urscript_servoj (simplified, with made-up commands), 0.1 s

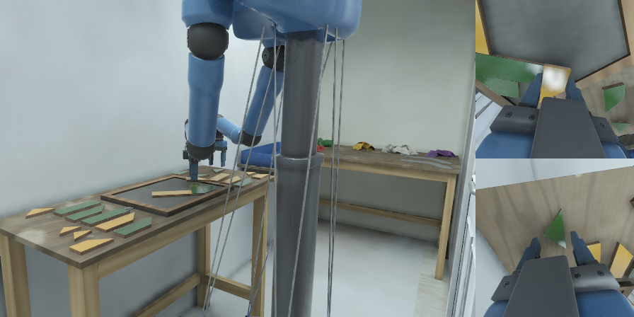R joints 27 22 82 0 -104 58, 516 -438 34, 0 0 -100, -100 -8 0, 62. L joints -46 23 82 0 -104 92, 423 -135 37, 0 0 -100, 73 -69 0, 49. Torso joints 746. Base. Camera -517 992 388, 53 -83 -18, -84 -54 2
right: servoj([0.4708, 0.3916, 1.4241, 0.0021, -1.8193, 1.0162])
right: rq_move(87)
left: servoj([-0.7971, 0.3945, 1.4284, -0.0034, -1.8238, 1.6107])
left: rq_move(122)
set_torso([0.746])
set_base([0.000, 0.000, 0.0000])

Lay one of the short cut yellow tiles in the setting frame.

right: servoj([0.4694, 0.3993, 1.4040, -0.0044, -1.8046, 1.0270])
left: servoj([-0.8062, 0.4046, 1.4083, -0.0047, -1.8145, 1.6134])
left: rq_move(148)
set_base([0.000, 0.000, 0.0001])
